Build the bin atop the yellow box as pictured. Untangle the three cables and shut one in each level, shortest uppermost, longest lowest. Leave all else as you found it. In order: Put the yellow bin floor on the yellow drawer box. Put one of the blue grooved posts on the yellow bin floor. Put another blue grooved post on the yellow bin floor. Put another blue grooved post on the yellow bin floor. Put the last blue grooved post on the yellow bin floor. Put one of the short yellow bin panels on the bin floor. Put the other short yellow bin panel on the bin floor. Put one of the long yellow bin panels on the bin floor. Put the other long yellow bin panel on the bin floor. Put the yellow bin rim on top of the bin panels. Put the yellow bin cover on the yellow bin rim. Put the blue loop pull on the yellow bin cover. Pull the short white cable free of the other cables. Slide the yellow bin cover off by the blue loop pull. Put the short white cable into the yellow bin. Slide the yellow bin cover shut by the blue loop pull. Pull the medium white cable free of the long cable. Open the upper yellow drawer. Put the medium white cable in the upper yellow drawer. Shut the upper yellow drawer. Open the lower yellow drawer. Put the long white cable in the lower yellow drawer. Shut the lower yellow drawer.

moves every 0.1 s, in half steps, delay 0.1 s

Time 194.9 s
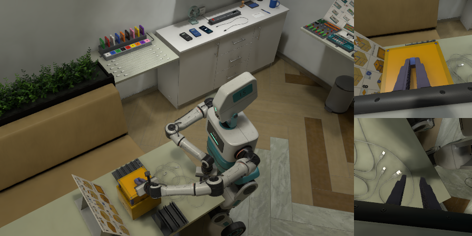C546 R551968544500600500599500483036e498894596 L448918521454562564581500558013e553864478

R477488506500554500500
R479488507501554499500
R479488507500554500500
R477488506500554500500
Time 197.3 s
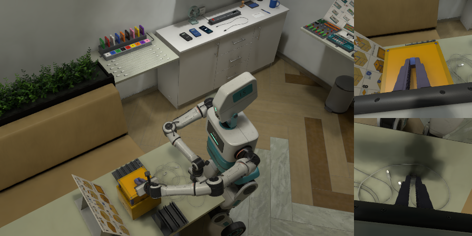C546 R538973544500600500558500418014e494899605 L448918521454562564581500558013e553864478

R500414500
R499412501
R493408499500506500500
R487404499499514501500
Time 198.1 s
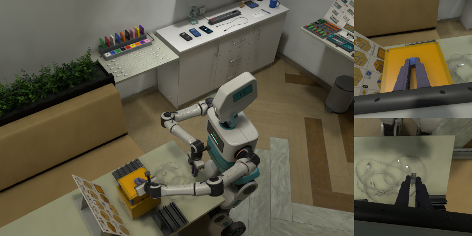C546 R533934544499600497539498408014e491880606 L448918521454562564581500558013e553864478

R469390494490540507500e506410523
R469388494487540510500e514406523
R466390494487540513500e521402527
R466390494484538513500e524414527
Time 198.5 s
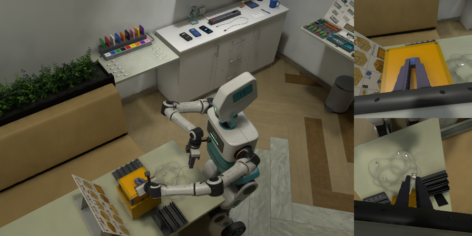C546 R525909543491599490510491401014e492860611 L448918521454562564581500558013e553864478

R465388496477534514500
R465386496469530517500
R465386496463530517500
R466386494463528517500
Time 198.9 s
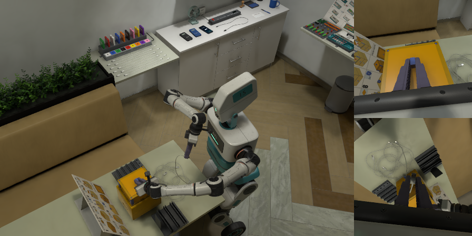C546 R518885542476594475487472405014e497844619 L448918521454562564581500558013e553864478

R466384494462528515500
R466384494460526514500
R465382496459526513500
R465382496459526513500
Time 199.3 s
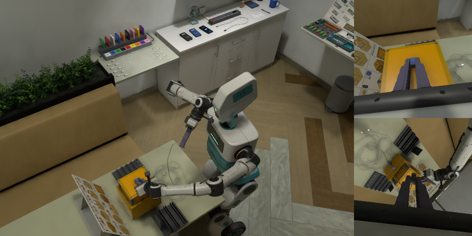C546 R510856541457578454472440425014e502832630 L448918521454562564581500558013e553864478

R463382494458524511500
R465382493455520511500
R465380496453520510500
R465380496456518510500
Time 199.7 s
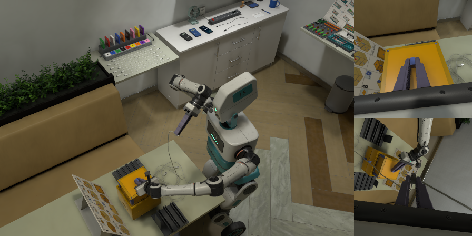C546 R503833540445559441467420450014e505828635 L448918521454562564581500558013e553864478

R463380494460510517500
R463380494467504524500e504496510
R465380496470500527500
R466380494472500528500
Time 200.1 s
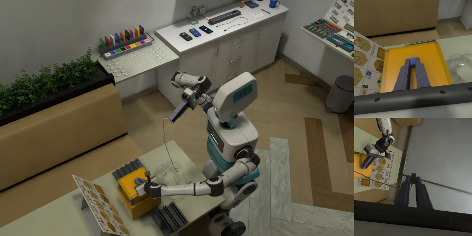C546 R495807539435534432476406476014e508826639 L448918521454562564581500558013e553864478

R463378494470500530500
R463380494470500530500
R466380494470500530500
R466380494470500530500
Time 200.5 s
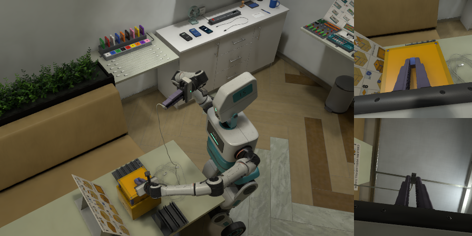C546 R487780538431505428496400497014e509825639 L448918521454562564581500558013e553864478

R466380494472500528500
R465380493473500527500
R468380493474498525500e513492473
R469390494476498524500e514492472
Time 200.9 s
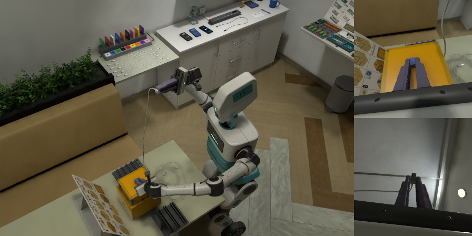C546 R480754537432477430516403517014e510824635 L448918521454562564581500558013e553864478

R480432497483500517500
hold
hold
hold
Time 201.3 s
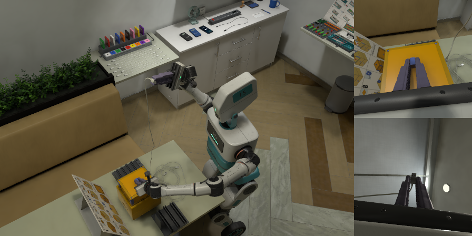C546 R476742536435464433525407526014e512823631 L448918521454562564581500558013e553864478

hold
hold
R500500500
hold
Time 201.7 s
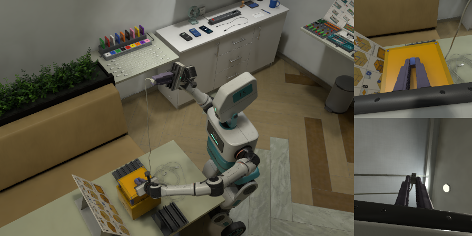C546 R476742536435464433525407526014e512823631 L448918521454562564581500558013e553864478

hold
hold
hold
hold
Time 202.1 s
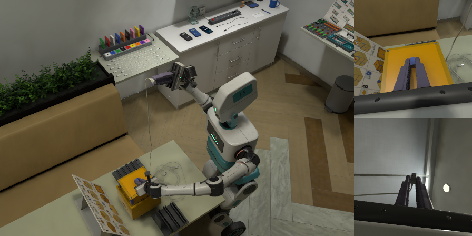C546 R476742536435464433525407526014e512823631 L448918521454562564581500558013e553864478

hold
hold
hold
hold
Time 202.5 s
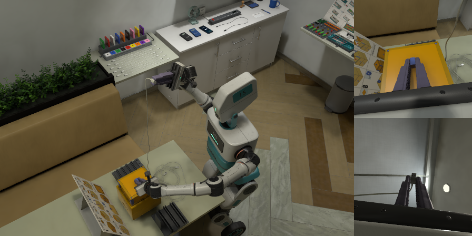C546 R476742536435464433525407526014e512823631 L448918521454562564581500558013e553864478

hold
hold
hold
hold
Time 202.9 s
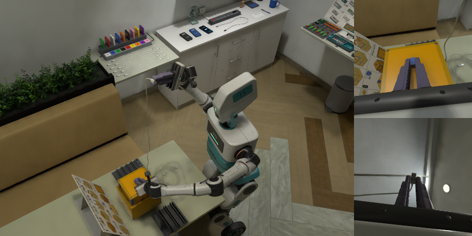C546 R476742536435464433525407526014e512823631 L448918521454562564581500558013e553864478

hold
hold
hold
hold
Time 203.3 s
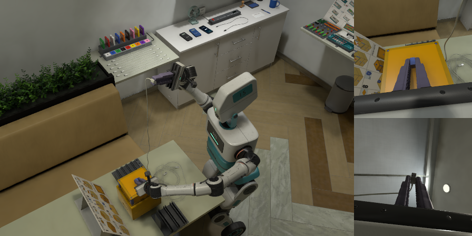C546 R476742536435464433525407526014e512823631 L448918521454562564581500558013e553864478

hold
hold
R500492500e500492500 L500492500e499488504
R500480500e500478500 L500478500e499474504
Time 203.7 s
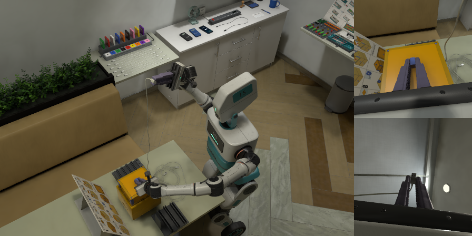C546 R476742536435464433525407526014e512823631 L448918521454562564581500558013e553864478

R500464500e501464499 L500462500e499462501
R503452500e504456496 L500450500e500456500
R501446499e507452493 L500446500e501452501
R500452500e504456496 L500450500e500454500
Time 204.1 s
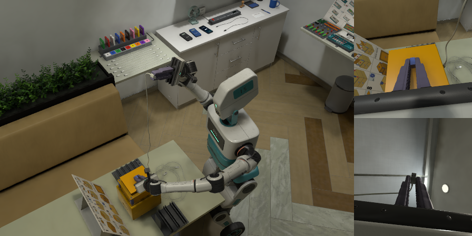C546 R476733536435464433525407526014e512816630 L448909521454562564581500558013e553856478

R500458500e500460500 L500458500e500460500
R499462501e499460501 L500462500e500462500
R499462501e497462503 L500464500e500462500
R501468501e494464506 L500468500e499464499
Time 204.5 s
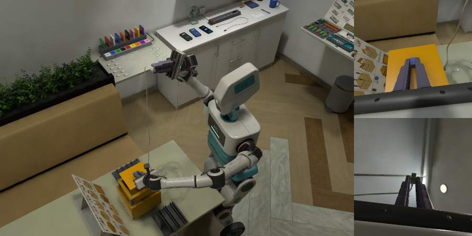C546 R476724536435464433525407526014e513807630 L448900521454562564581500558013e553847478

R501482501e491474508 L500482500e499474499
hold
hold
R499500499
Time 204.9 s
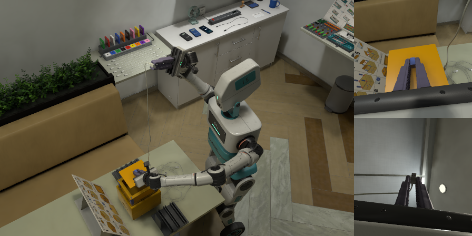C546 R476721536435464433525407526014e512801631 L448897521454562564581500558013e553842478

hold
hold
R469494457484494513500 L526504469
R440490413470488524500 L550512439
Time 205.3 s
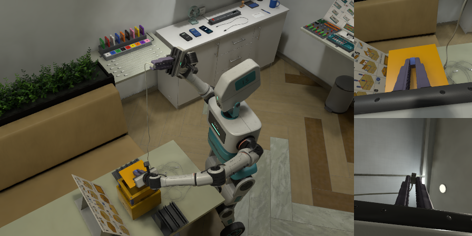C546 R476720536436462433526408528014e512801631 L448897520454562564582500558013e553842478

R434498394474488523500 L553514428
R444498406484490515500 L547514439
R458494435490492510500 L548510446
R478498469 L553512439
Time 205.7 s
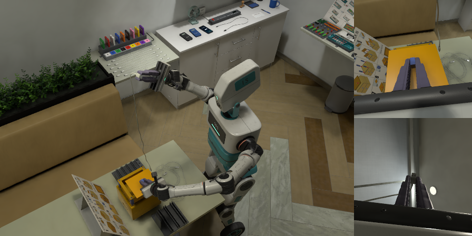C546 R462719516448444436535417544014e509809614 L459900506454561564581500558013e563842469

L558514428e548502469
L560514427e552514468
L558514428e551522469
L560516427
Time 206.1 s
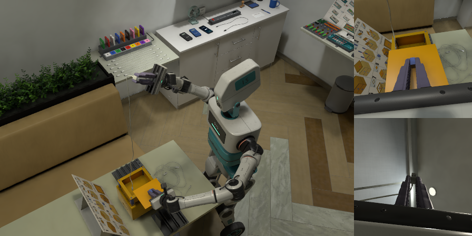C546 R460719513449442436535418546014e511810608 L472903491454562564581500558013e574844461

L548512438
L527508468
L507502493
hold
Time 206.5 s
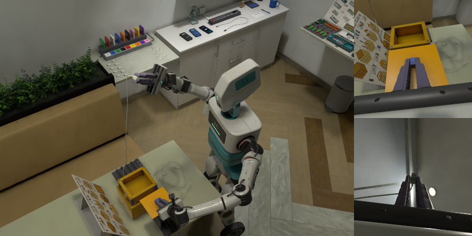C546 R461719513449443436535418545014e511810608 L480905480454561564581500558013e582848457

hold
hold
hold
hold
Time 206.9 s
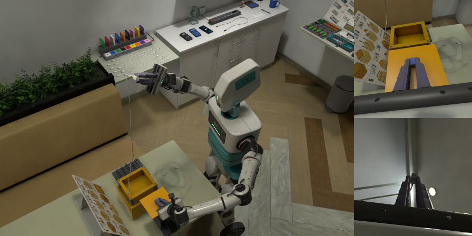C546 R461719513449443436535418545014e511810608 L480905481454562564581500558013e582848457

hold
hold
hold
hold
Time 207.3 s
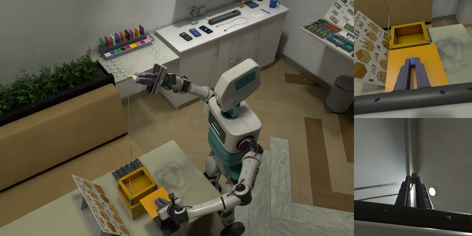C546 R461719513449443436535418545014e511810608 L480905481454562564581500558013e582848457

hold
hold
hold
hold
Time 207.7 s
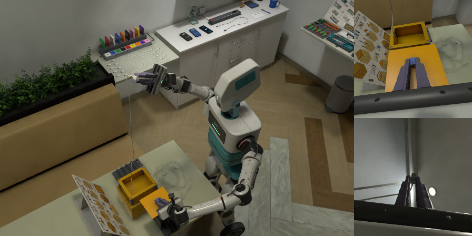C546 R461719513449443436535418545014e511810608 L480905481454562564581500558013e582848457

hold
hold
hold
hold
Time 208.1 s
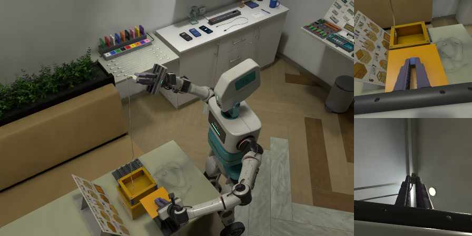C546 R461719513449443436535418545014e511810608 L480905481454562564581500558013e582848457

hold
hold
hold
hold
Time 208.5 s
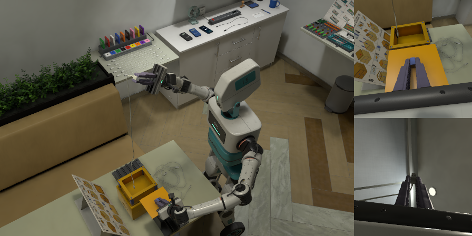C546 R460719513449443436535418545014e511810608 L480905481454562564581500558013e582848457

hold
hold
hold
hold
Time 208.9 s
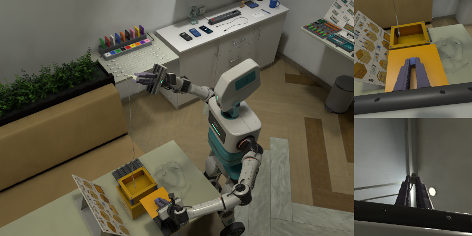C546 R460719513449443436535418545014e511810608 L480905481454562564581500558013e582848457

hold
hold
hold
hold
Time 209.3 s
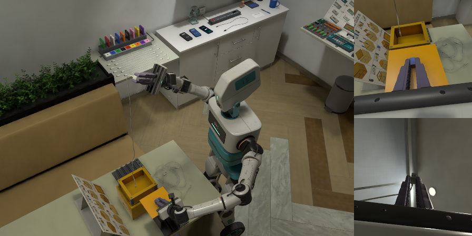C546 R460719513449443436535418545014e511810608 L480905481454562564581500558013e582848457

hold
hold
hold
hold
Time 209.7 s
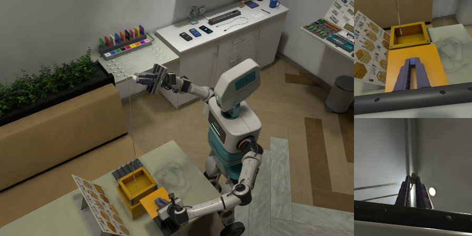C546 R460719513449443436535418545014e511810608 L480905481454562564581500558013e582848457

hold
hold
hold
hold
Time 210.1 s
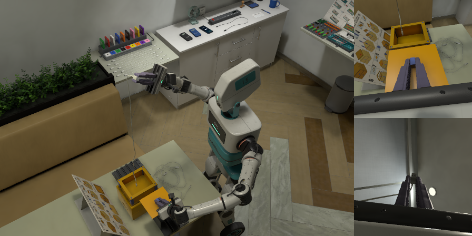C546 R460719513449443436535418545014e511810608 L480905481454562564581500558013e582848457

hold
hold
hold
hold
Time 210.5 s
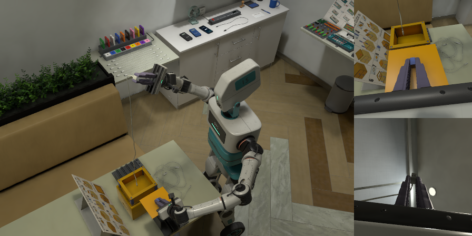C546 R460719513449443436535418545014e511810608 L480905481454562564581500558013e582848457

hold
hold
hold
hold
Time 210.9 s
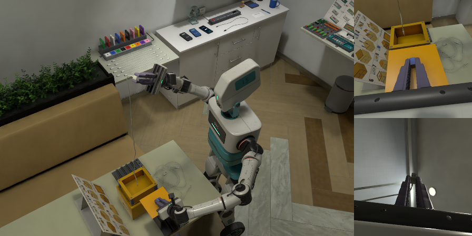C546 R460719513449443436535418545014e511810608 L480905481454562564581500558013e582848457

hold
hold
hold
hold
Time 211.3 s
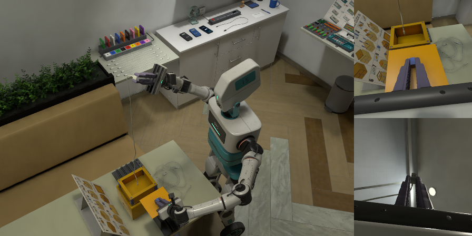C546 R460719513449443436535418545014e511810608 L480905481454562564581500558013e582848457

hold
hold
hold
R501538510510504493500
R504580518520508483500e457508568
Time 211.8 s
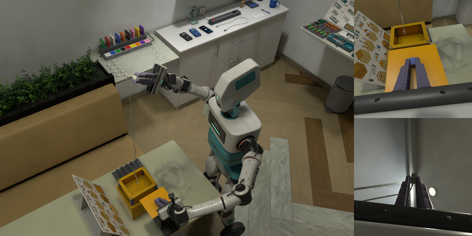C546 R460719513449443436535418545014e511810608 L480905481454562564581500558013e582848457

R500596520530508473500
R500594511538508468500
R503592500541508465500
R501590496541506465500
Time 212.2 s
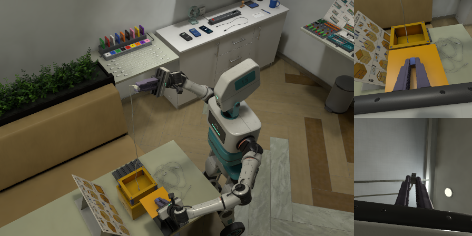C546 R460738517437466430522406526014e505810621 L480905481454562564581500558013e582848457

R500596492537504466500
R501600490534502469500
R500572492521500479500
R500528497509500492500
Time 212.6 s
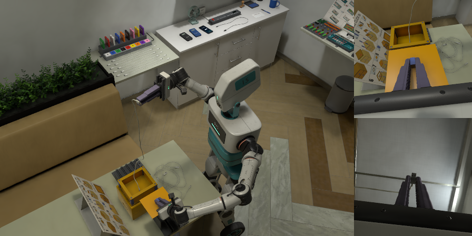C546 R461758515431502428498400498014e508807619 L480905481454562564581500558013e582848457

R500504500
hold
hold
hold
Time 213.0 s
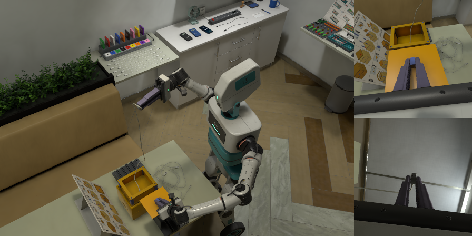C546 R461762515431508428495400494014e508808619 L480905481454562564581500558013e582848457

hold
hold
hold
R524532465507500493500
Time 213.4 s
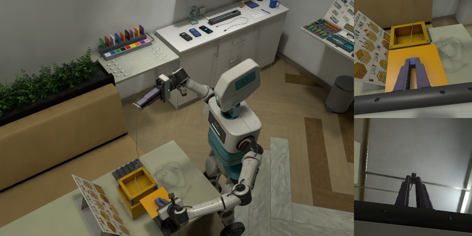C546 R461762515431508428495400494014e508808619 L480905481454562564581500558013e582848457

R547568434516500485500
R546598435523500477500
R526616461527500473500
R500628492530500470500
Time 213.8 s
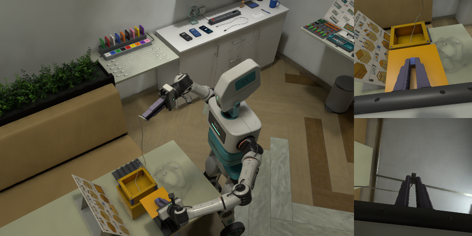C546 R468775505432522430485402484014e512808610 L480905480454562564581500558013e582848457

R487624507531500472500
R490578507520500483500
R499526501507500493500
hold
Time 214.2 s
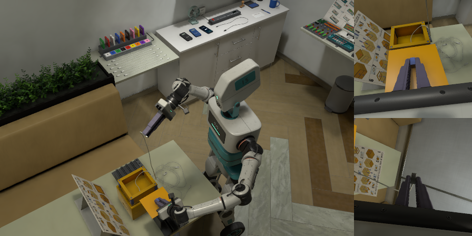C546 R467798504438546436468411467014e510812607 L480905481454562564581500558013e582848457

hold
hold
hold
hold
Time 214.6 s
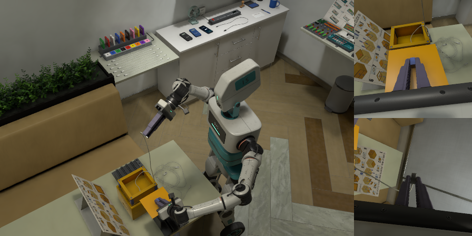C546 R467798504439547437467412466014e511812607 L480905481454562564581500558013e582848457

hold
hold
hold
hold
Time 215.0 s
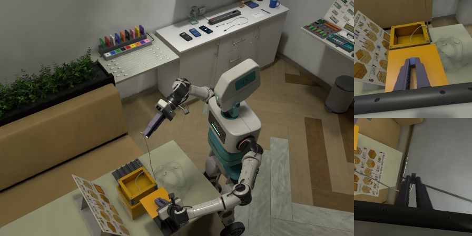C546 R467798504439547437467412466014e511812607 L480905481454562564581500558013e582848457

hold
hold
hold
hold
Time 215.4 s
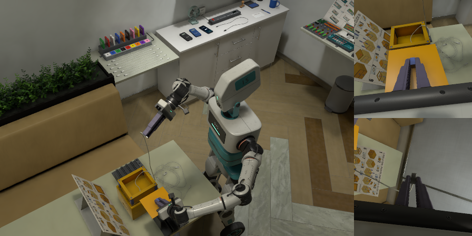C546 R467798504439547437467412466014e511812607 L480905481454562564581500558013e582848457

hold
hold
hold
hold
